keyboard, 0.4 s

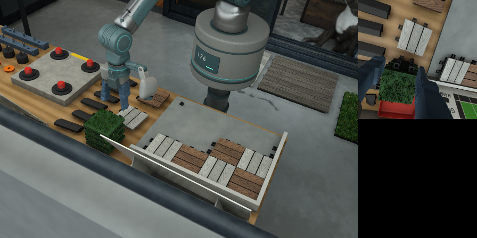R -123 778 880, 7 100 -3, 88 -8 -47, 66. Base. Camera 919, 6 68 73, 100 -8 0

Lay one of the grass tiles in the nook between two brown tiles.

> a1 f13 s1
